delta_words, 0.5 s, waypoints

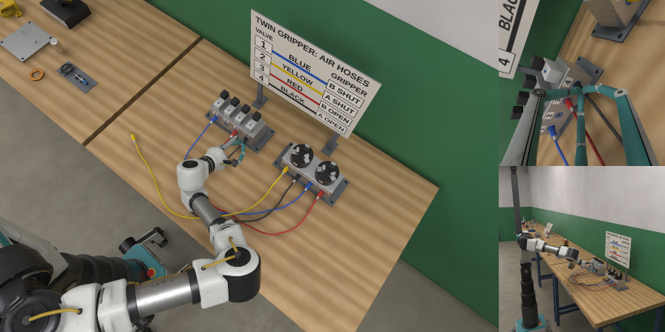R -25 1067 530, 51 57 64, -35 82 -45, 4, tips 0 -7 198, 9 3 199, -8 2 199. Camera 1998, 0 92 38, 100 -1 0

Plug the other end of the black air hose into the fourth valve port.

R right 0 open 21t500489502i507507501m492507501
